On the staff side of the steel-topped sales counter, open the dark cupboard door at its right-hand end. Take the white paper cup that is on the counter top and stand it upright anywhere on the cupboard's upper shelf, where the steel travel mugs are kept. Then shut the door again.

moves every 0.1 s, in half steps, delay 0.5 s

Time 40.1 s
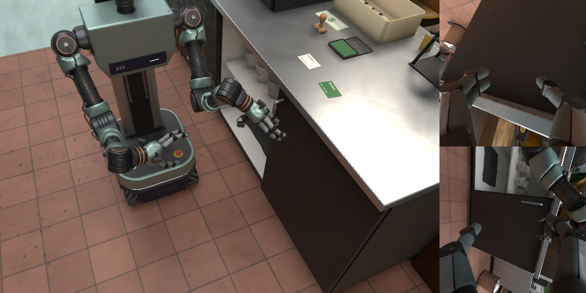C550 R469760459576539553525408532109t500436645i512563647m488563647e394768495 L557747474577562489498520598080t500549645i512452647m488452647e488766531

hold
hold
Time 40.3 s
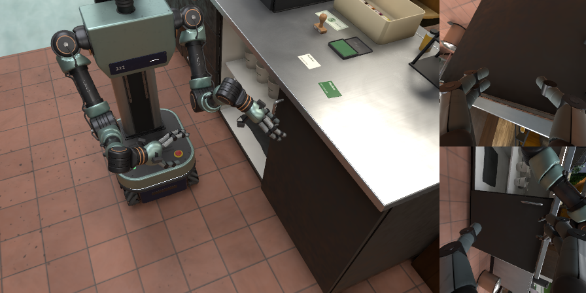C550 R469760459576539553525408532109t500436645i512563647m488563647e394768495 L557747474577562489498520598080t500549645i512452647m488452647e488766531

done
